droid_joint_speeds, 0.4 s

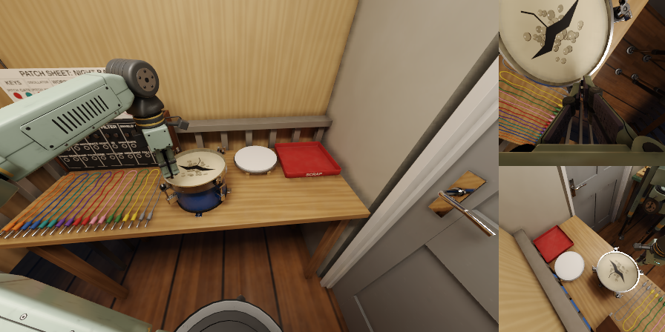R joints -69 115 73 100 62 101 32, 668 100 213, 1 0 -100, -94 -35 -1, 3. Torso joints 612. Head -16 39. Camera 238 -24 533, 75 -21 -63, -28 -96 0

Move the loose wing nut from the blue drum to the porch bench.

[0.40, -0.03, -0.17, 0.31, -0.08, 0.00, -0.37, 1.00, 0.001, 0.00, 0.00]
